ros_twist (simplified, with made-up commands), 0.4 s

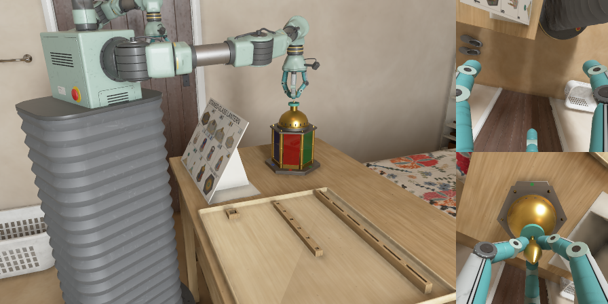R 648 -330 1072, 0 0 -100, -87 50 0, 13, tips 0 -14 145, 13 8 145, -13 8 145. L 410 190 1204, 0 0 -100, -98 -22 0, 142, tips 0 82 147, 71 -41 147, -71 -41 147. Base. Camera -514 -1110 1371, 67 66 -35, 69 -72 -4

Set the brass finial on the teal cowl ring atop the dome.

right_twist: {linear: {x: 0.000, y: -0.001, z: -0.017}, angular: {x: 0.00, y: 0.00, z: 0.00}}
right_gripper: {position: 0.000}
right_thumb: {thumb_x: 0.000, thumb_y: 0.000, thumb_z: 0.000}
right_index: {index_x: 0.000, index_y: 0.000, index_z: 0.000}
right_middle: {middle_x: 0.000, middle_y: 0.000, middle_z: 0.000}
left_twist: {linear: {x: 0.000, y: 0.000, z: 0.000}, angular: {x: 0.00, y: 0.00, z: 0.00}}
left_gripper: {position: 0.142}
left_thumb: {thumb_x: 0.000, thumb_y: 0.000, thumb_z: 0.000}
left_index: {index_x: 0.000, index_y: 0.000, index_z: 0.000}
left_middle: {middle_x: 0.000, middle_y: 0.000, middle_z: 0.000}
cmd_vel: {linear: {x: 0.000, y: 0.000}, angular: {z: 0.000}}
